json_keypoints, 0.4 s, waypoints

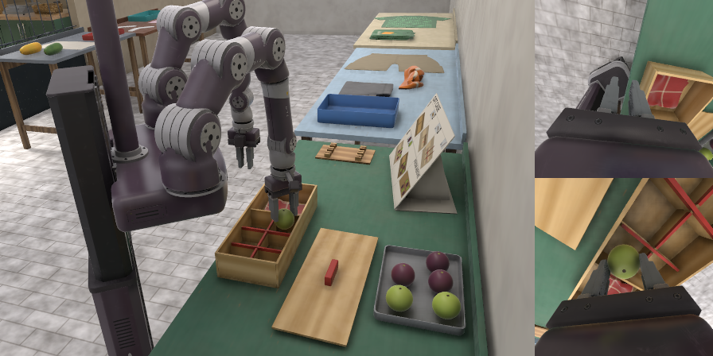R 334 38 95, 0 0 -100, -99 -17 0, 53. L 300 310 140, 0 0 -100, 80 -60 0, 22. Base. Camera -51 -1064 809, 26 85 -46, 95 -32 -4
{"right": {"points": [334.1, 37.3, 214.7, 370.2, 43.9, 94.8, 298.4, 31.4, 94.7]}, "left": {"points": [300.8, 310.3, 259.7, 316.9, 297.7, 139.6, 283.6, 322.9, 139.8]}, "base": [0.0, 0.0, 0.000]}

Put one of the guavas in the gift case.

{"right": {"points": [331.9, 36.0, 178.8, 370.9, 43.6, 59.3, 295.3, 30.4, 58.4]}, "left": {"points": [300.5, 310.1, 259.8, 316.5, 297.5, 139.7, 283.2, 322.7, 139.9]}, "base": [0.0, -0.1, 0.000]}
